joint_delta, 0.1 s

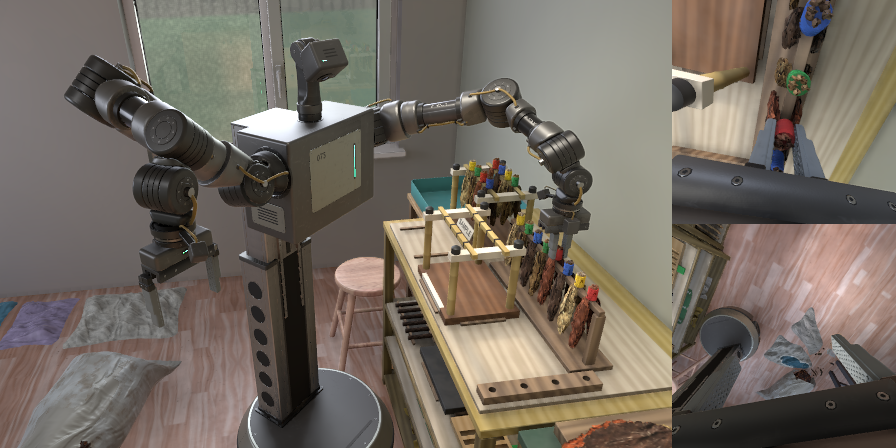R joints 15 136 -22 112 -69 40 104, 270 -599 404, 0 0 -100, 0 -100 0, 110. L joints 109 16 -128 66 -67 30 94, 651 252 214, 0 -1 -100, 71 70 0, 21. Torso joints 766. Camera 940 -1033 931, -55 70 -46, 79 61 -3

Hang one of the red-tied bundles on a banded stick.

R501500499500500500500500 L538493500489466534480498
